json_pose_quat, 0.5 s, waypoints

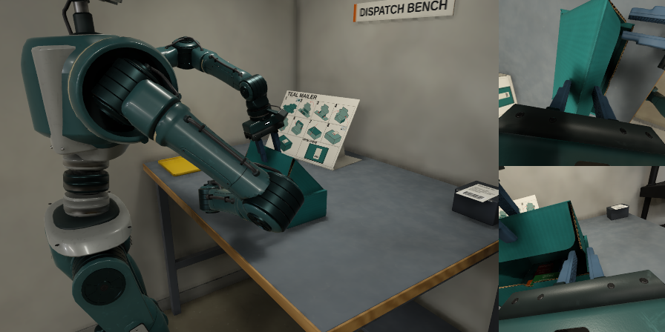R 441 -117 119, 99 2 -14, 2 -100 1, 20. L 488 2 183, 25 -1 -97, -97 0 -25, 41. Base. Camera -91 -888 519, 47 82 -33, 86 -50 -3
{"right": {"position": [0.441, -0.117, 0.119], "rotation": [0.002, -0.756, -0.010, -0.654], "gripper": 0.020}, "left": {"position": [0.488, 0.002, 0.183], "rotation": [0.088, -0.703, 0.700, -0.093], "gripper": 0.041}, "base": [0.000, 0.000, 0.000]}

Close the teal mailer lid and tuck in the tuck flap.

{"right": {"position": [0.428, -0.187, 0.138], "rotation": [0.002, -0.802, -0.011, -0.598]}, "left": {"position": [0.479, 0.002, 0.168], "rotation": [0.132, -0.696, 0.694, -0.133], "gripper": 0.040}}
